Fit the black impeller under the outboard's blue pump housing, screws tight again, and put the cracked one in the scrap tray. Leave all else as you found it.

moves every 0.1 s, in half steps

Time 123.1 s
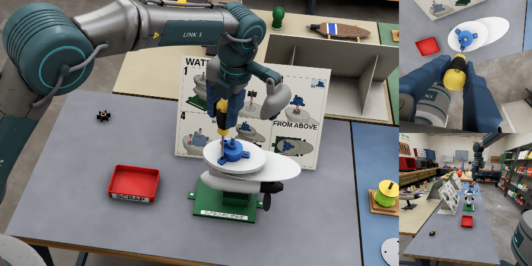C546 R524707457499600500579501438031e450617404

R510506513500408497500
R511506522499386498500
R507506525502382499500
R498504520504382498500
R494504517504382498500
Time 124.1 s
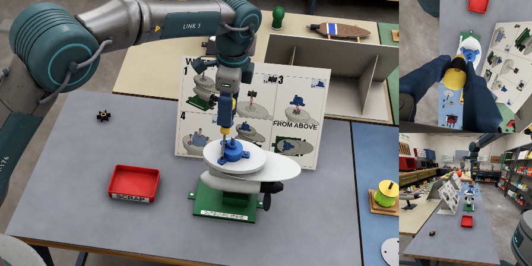C546 R523707465501600499512501599031e451619408

R480504501502384504500
R480504496502382504500
R479504493501382504500
R479504488501382503500
R480504486499382501500
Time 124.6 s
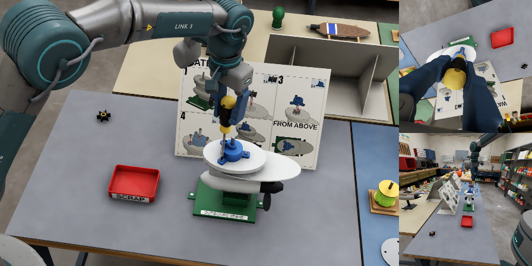C546 R519707464501600501417500555031e448616406

R487504484498382504500
R491504482497382503500
R495504479498384502500
R498504480498384502500
R501504482496382501500
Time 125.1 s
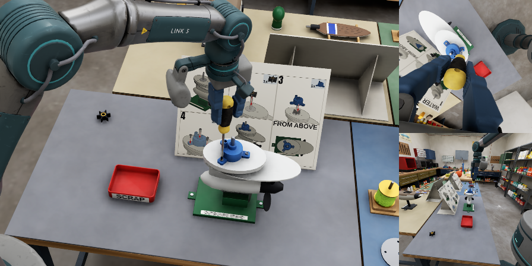C546 R518707460500600502413501450031e447614404

R505504482496382500500
R506504484497382497500
R511504485499382498500
R516504491497382499500
R515504495498390498500
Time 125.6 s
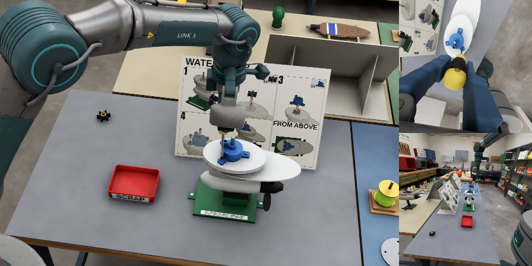C546 R521707457498600502506502400031e449616403

R508504497498432496500
R501504498499476496500
R499504497
hold
R499502497
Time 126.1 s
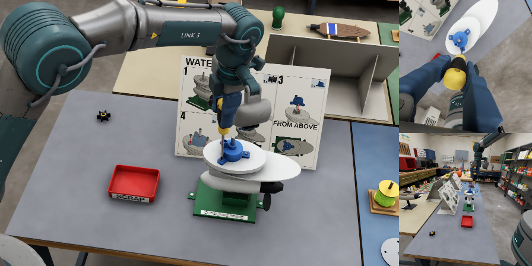C546 R522707457498600501536502407031e450616403

R499492497
R496484499499508497500
R490482498499548497500
R480488501499592497500
R479494504500612498500
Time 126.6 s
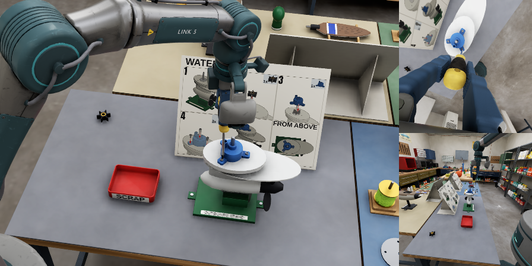C546 R521705457500600500501500400031e448615403

R482496508500614500500
R486498509500614502500
R490498511501614502500
R491498512501614502500
R493496515500614500500
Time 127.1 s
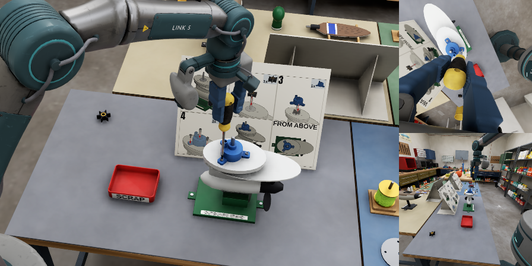C546 R518705460499600500412499453031e447614404

R496496516500614500500
R500496516501614498500
R503496512502614498500
R506498509502614500500
R509498507502614499500
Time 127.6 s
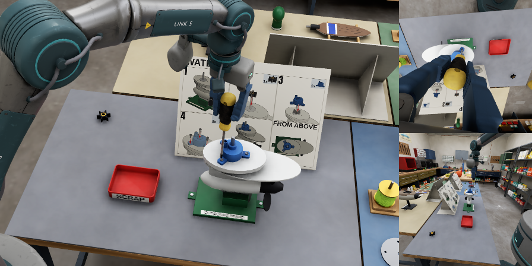C546 R519705464499600500417499556031e448616406

R512496507500614500500
R513496504500614500500
R513498498501614498500
R512498496501616498500
R511494493500616498500
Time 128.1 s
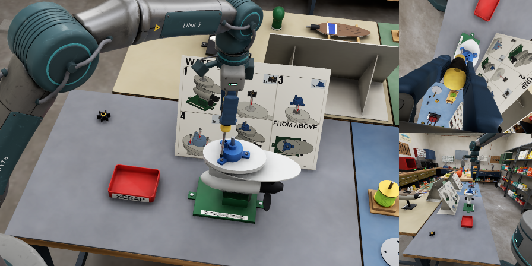C546 R523705465499600500512500599031e451619408

R509496491500614498500
R508498487500614500500
R505498485500614500500
R503496483500606500500
R495496489499566497500
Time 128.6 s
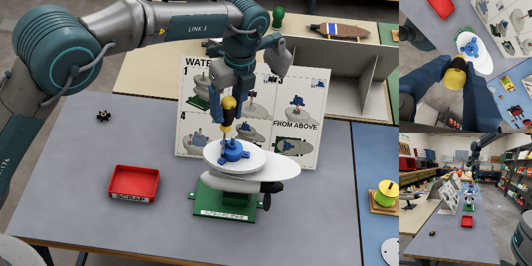C546 R526705462499600501593501538031e452619406

R493496495
R496496501498502499500
R500496500499500502500
hold
R497498497
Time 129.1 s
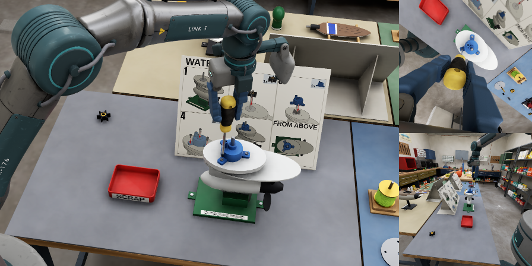C546 R526705462499600500596501528031e452619406

R493508496501502498500
R494516498501494498500
R496512505500452500500
R496506513500408500500
R491504516500388500500
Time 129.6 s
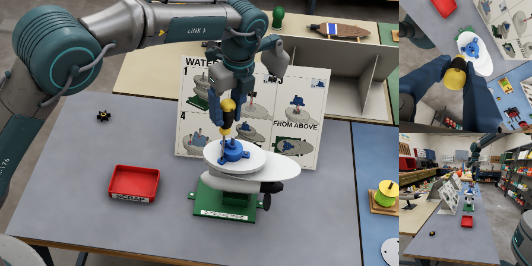C546 R526707463499600500580501559031e453620407

R489504512502384501500
R485504508503384500500
R482504505503384501500
R481504506500384500500
R482504501500384502500
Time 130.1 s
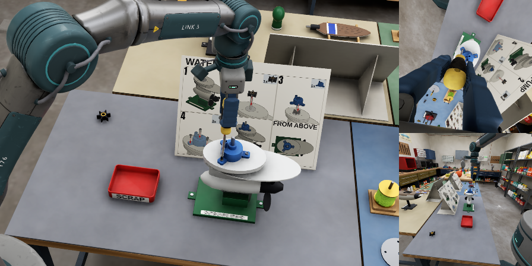C546 R522707465501600500484500599031e451619408

R480504497500384502500
R481504495499386502500
R482504491499386502500
R486504486500384503500
R490504483499384503500
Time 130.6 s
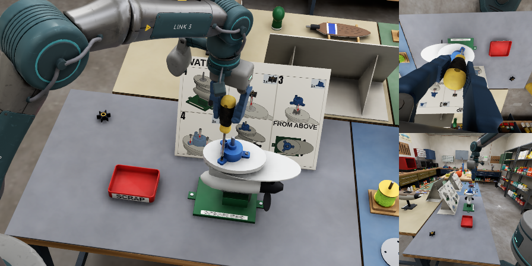C546 R519707464500600501405500532031e448616406

R492504482498384501500
R494504485496384500500
R498504484496384500500
R502504482498384499500
R506504483498384499500
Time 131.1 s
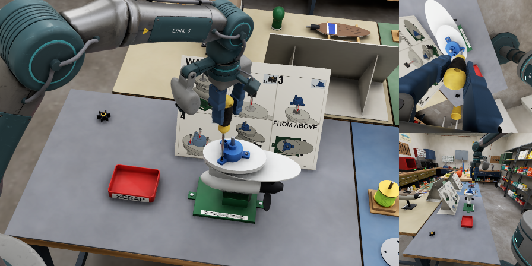C546 R519707460499600502428501431031e447615403

R510504487497384500500
R511504491496386498500
R512504491499386496500
R511502494499392496500
R506494496498432498500
